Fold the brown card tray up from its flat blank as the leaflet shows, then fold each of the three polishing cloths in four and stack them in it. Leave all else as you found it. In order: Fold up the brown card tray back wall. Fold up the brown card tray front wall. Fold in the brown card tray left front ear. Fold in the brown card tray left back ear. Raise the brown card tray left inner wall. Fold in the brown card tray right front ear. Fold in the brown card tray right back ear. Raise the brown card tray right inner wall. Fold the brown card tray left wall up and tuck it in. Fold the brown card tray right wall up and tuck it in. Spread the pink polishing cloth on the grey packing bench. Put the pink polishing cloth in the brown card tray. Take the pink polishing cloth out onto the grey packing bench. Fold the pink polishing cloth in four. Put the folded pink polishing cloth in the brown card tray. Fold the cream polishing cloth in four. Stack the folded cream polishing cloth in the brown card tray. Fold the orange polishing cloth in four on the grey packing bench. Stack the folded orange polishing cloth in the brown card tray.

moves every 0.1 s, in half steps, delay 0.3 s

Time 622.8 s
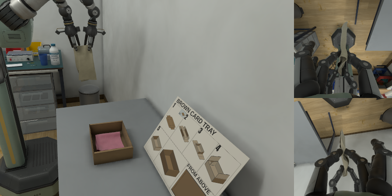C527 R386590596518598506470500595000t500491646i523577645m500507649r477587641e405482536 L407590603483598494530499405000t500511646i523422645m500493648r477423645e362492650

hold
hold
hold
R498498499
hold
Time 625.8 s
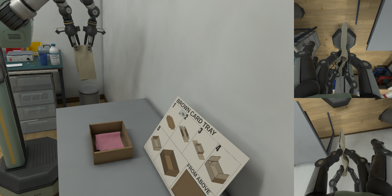C527 R387590596518598506470500595000t500491646i523577645m500507649r477587641e405482535 L408590603483598494530500405000t500511646i523422645m500493648r477423645e362492650

R496456499 L499466498
R497460497 L497468497
R498476499 L498480499
R498490499498500499500 L498494499
hold
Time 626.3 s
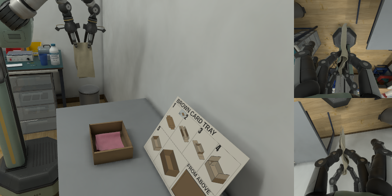C527 R387582596518598506470499595000t500491646i523577645m500507649r477587641e404479531 L408584602482598495530501405000t500510646i523422645m500493648r477423645e361489648

hold
R498500499 L496498499
B500498500
B500494500
B500488500
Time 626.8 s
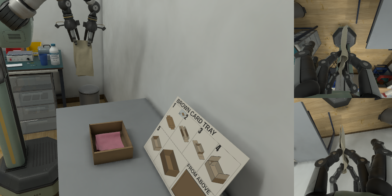C527 R387581596518598505470500595000t500491646i523577645m500507649r477587641e403478531 L408583603481598495530500405000t500510646i523422645m500493648r477423645e361489648

B500481500
B500475500
B500469500
B500463500
B500458500
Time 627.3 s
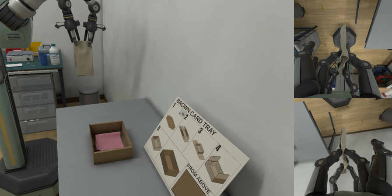C527 R389581591518598505470501595000t500491646i523577645m500507649r477587641e406478524 L410583598482598494530500405000t500510646i523422645m500493648r477423645e364489641

B500454500
B500449500
B500444500
B500441500
B501436500
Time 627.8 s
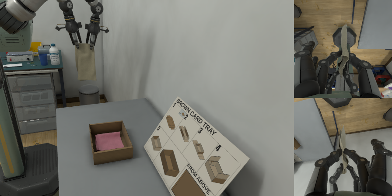C527 R398581570518598505470501595000t500491646i523577645m500507649r477587641e416478503 L419583577481598494530500405000t500510646i523422645m500493648r477423645e373489619

B501433500
B500432500
B500430500
B500428500
B500427500
